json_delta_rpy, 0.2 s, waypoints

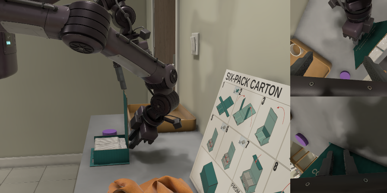R 488 -32 36, -41 55 -73, -4 -81 -58, 21. L 521 5 232, 20 -1 -98, -89 -41 -18, 107. Base. Camera 359 -986 373, 18 97 -19, 98 -19 -2

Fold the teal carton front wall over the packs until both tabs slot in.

{"right": {"position": {"x": -0.2, "y": 0.1, "z": 0.1}}, "left": {"position": {"x": 0.7, "y": 0.4, "z": -7.3}, "rotation": {"roll": -0.1, "pitch": -0.1, "yaw": 0.0}}, "base": {"forward": 0.0, "left": 0.1, "turn_left": 0.0}}
